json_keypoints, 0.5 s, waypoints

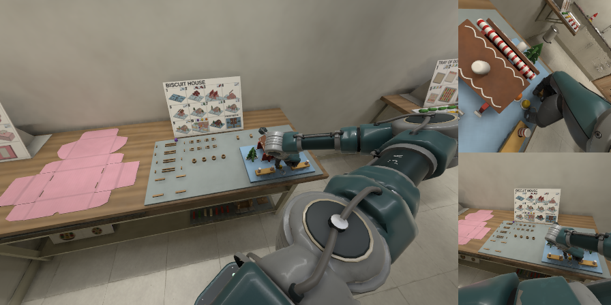R 250 -529 58, 0 0 -100, -31 -95 0, 24, tips 15 20 125, 15 74 125, 6 43 74, -10 41 66, -21 39 60. Base. Head -43 49. Camera 108 -59 628, 48 -45 -75, -68 -73 0
{"arm": {"points": [250.6, -529.2, 178.0, 257.4, -508.4, 58.0, 243.6, -550.3, 58.1], "thumb": [15.3, 19.6, 124.7], "index": [15.3, 74.3, 125.3], "middle": [6.4, 43.1, 73.8], "ring": [-10.1, 40.6, 65.6], "little": [-21.5, 39.1, 59.5]}, "base": [0.0, 0.0, 0.000], "head": [-0.750, 0.849]}

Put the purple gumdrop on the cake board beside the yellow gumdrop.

{"arm": {"points": [267.7, -502.8, 262.6, 271.4, -481.4, 142.5, 262.2, -525.1, 142.8], "thumb": [15.5, 19.0, 124.7], "index": [15.3, 74.8, 125.2], "middle": [6.4, 43.2, 73.8], "ring": [-10.2, 40.2, 65.9], "little": [-21.4, 38.7, 59.9]}, "head": [-0.748, 0.849]}
